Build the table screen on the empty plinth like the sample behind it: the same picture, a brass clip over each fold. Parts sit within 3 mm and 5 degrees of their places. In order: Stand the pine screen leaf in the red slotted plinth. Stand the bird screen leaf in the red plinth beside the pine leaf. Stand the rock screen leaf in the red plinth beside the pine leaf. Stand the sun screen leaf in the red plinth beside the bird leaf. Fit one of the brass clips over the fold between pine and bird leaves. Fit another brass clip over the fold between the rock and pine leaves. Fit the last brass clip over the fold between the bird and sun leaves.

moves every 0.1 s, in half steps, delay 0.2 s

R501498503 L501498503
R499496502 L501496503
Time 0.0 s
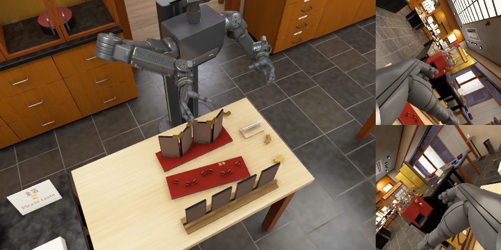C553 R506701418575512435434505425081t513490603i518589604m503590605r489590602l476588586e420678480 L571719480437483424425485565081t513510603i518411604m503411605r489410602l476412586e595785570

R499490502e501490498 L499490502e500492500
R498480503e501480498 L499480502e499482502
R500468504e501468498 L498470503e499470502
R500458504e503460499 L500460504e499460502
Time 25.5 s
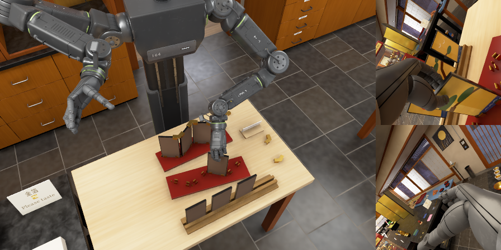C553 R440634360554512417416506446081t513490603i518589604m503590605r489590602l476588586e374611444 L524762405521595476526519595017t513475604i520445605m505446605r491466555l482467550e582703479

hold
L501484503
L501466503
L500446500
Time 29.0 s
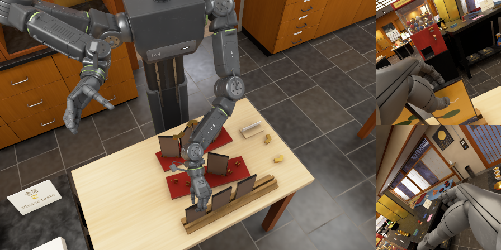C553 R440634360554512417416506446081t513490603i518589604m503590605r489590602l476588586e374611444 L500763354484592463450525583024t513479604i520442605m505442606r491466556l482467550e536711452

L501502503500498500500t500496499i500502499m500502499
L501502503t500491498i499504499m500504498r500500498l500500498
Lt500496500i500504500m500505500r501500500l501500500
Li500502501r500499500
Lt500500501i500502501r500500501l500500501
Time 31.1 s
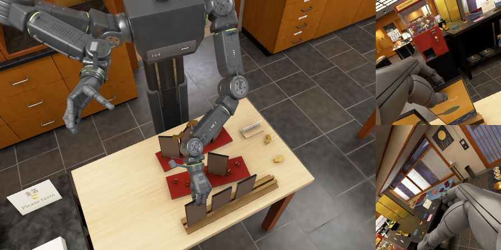C553 R440634360554512417416506446081t513490603i518589604m503590605r489590602l476588586e374611444 L500754355485592463449525583004t513471604i520454605m506454605r492467552l483467547e540709452

L506498602505480503500i499504499r500500498l500499498e529534546
L508506617505476503500e524542559
L503508621504476505500e477578602
L504508619504476505500e418604645
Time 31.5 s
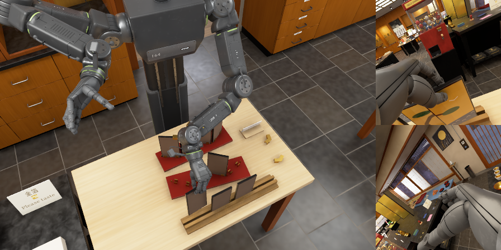C553 R440634360554512417416506446081t513490603i518589604m503590605r489590602l476588586e374611444 L501750366487592464443523579004t513471604i520454605m506454605r492467550l482467545e545713457

L509510611505476503500r500499499l500499499e388596657
L514512605504476500500e392566643
L514510586503480499500e417538610
L510508563503486499500e443520576
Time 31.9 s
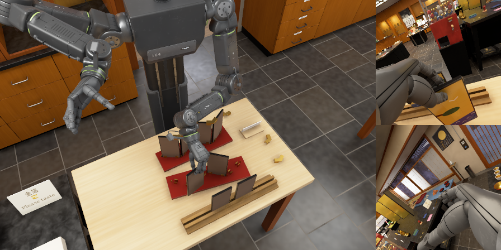C553 R440634360554512417416506446081t513490603i518589604m503590605r489590602l476588586e374611444 L501751386489593464432519571004t513470604i520454605m506454605r492467548l482466543e536728478

L507506536501490498500r499499499l500499500e467508541
L504502518e483502518
hold
hold
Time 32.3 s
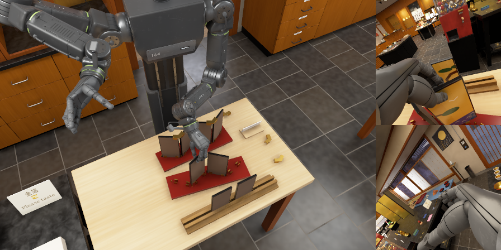C553 R440634360554512417416506446081t513490603i518589604m503590605r489590602l476588586e374611443 L503752398492593465425518564004t513470604i520454605m506454605r492466547l482465543e525733494

hold
hold
hold
L506506506502502501500e498502508
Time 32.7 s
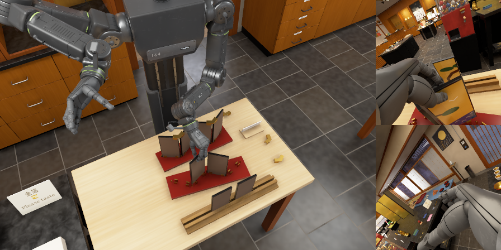C553 R440634360554512417416506446081t513490603i518589604m503590605r489590602l476588586e374611443 L503752399493593465425518563004t513470604i520454605m506454605r491465547l482465543e524733495

L511514509503504504500e497502517
L514518512503504504500e497504521
L514518512503504504500e497502521
L510512510e497502514
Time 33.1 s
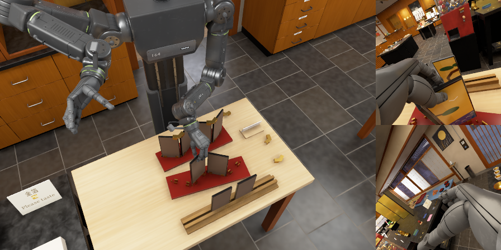C553 R440634360554512417416506446081t513490603i518589604m503590605r489590602l476588586e374611443 L503753399492594466425517564004t513470604i520454605m506454605r491465547l482465543e524734496

L506508506
L503506504
L501506503
L501508503
